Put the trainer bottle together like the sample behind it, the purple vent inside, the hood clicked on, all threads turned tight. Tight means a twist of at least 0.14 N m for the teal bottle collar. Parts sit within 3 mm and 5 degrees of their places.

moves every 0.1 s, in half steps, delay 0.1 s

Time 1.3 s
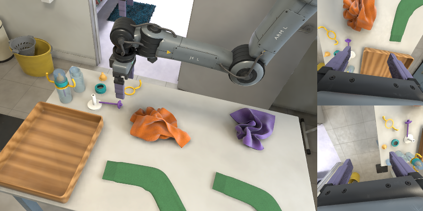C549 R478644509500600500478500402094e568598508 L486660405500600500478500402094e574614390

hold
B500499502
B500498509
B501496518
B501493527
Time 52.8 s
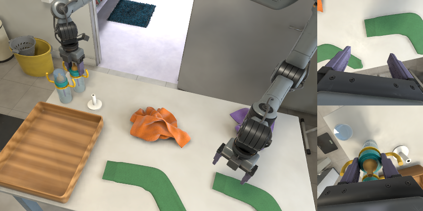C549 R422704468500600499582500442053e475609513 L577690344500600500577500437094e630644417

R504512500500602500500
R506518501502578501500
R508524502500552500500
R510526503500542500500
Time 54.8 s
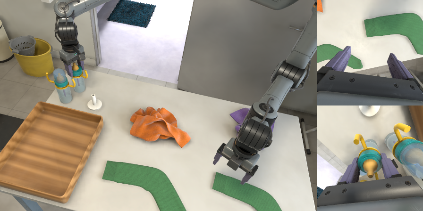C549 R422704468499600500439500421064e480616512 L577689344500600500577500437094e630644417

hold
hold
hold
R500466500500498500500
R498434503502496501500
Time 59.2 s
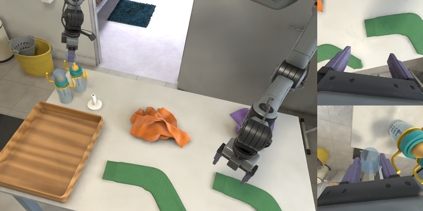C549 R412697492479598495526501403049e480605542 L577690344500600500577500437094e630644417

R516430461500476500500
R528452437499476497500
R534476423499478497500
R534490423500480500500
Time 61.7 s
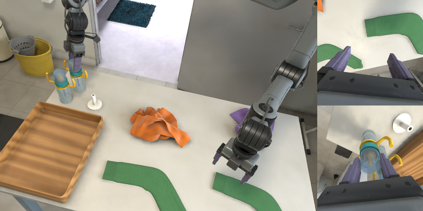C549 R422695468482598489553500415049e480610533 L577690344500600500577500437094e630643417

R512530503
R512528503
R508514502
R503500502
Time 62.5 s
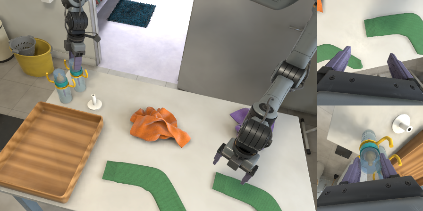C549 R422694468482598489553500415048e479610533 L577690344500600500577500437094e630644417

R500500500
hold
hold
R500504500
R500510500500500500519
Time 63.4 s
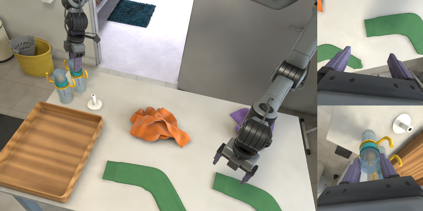C549 R422695468482598489553500415060e480610533 L577690344500600500577500437094e630644417

hold
R500496500
R502468501
R505442503
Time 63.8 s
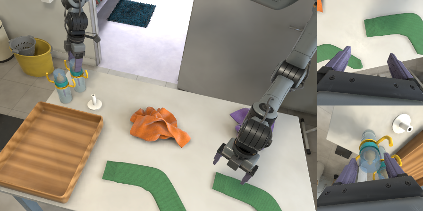C549 R423692468482598489553500415067e479609533 L577690344500600500577500437094e630644417

R522444513
R546460525
R567474533
R576478536
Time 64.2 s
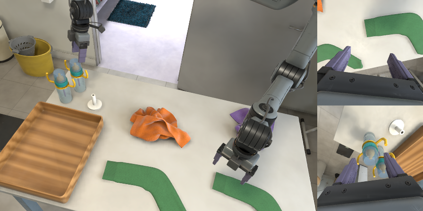C549 R432682473482598489553501415067e480605544 L577690344500600500577500437094e630644417

R580482538
R575484538
R565486532
R551488523
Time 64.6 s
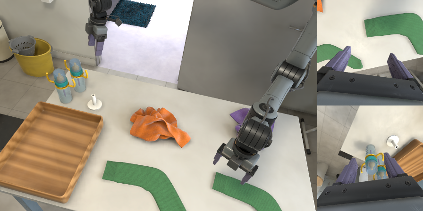C549 R448678481482598489553501415067e484597557 L577690344500600500577500437094e630644417

R528494512
hold
hold
hold
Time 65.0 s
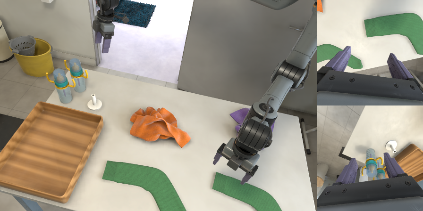C549 R452678482482598489553500415067e484595559 L577690344500600500577500437094e630644417

hold
hold
hold
hold
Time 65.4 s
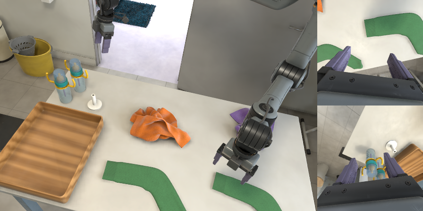C549 R452678482482598489553500415067e484595559 L577690344500600500577500437094e630644417

hold
hold
hold
hold
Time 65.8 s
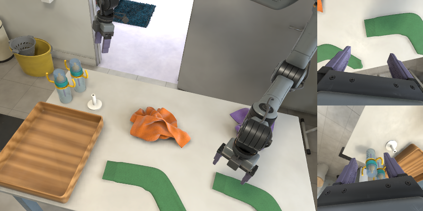C549 R452678482482598489553500415067e484595559 L577690344500600500577500437094e630644417

done
